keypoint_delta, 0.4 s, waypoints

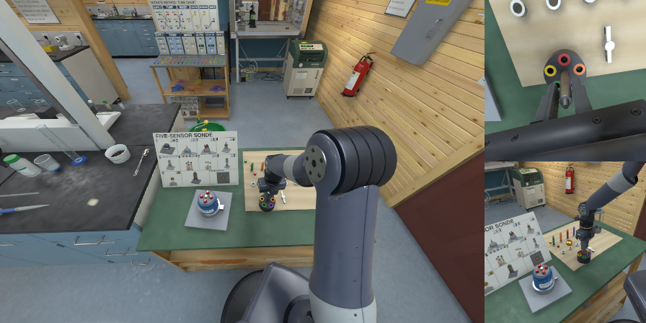R 124 668 380, 1 100 0, 99 -1 16, 22. Base. Head 33 49. Camera 774, 0 75 66, 100 0 0

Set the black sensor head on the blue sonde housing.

R500500500522500504477500496 B500500500 E499500
